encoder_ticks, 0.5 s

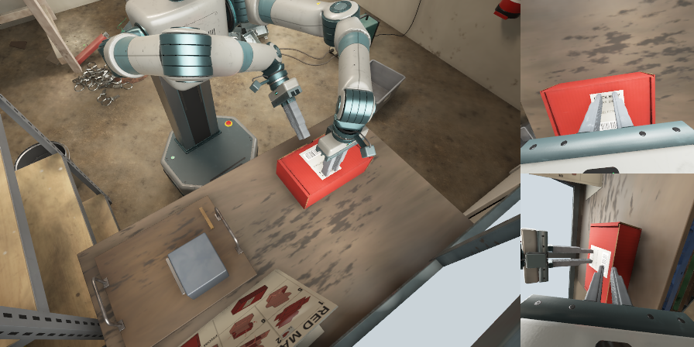R joints 119 -3 -113 118 -120 90 41, 599 66 113, 82 -10 -57, -57 7 -82, 16. L joints 104 10 -99 60 105 -91 42, 736 47 98, 1 0 -100, -12 -99 0, 24. Torso joints 528. Base. Camera 940 -400 811, -39 33 -86, 64 77 0
3402,2018,761,3389,686,3067,2515,16,3234,2158,917,2726,3245,1015,2527,24,528,0,0,2048

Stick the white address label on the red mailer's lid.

3348,1990,713,3391,635,3076,2569,16,3247,2206,906,2856,3256,1038,2602,24,527,0,0,2048
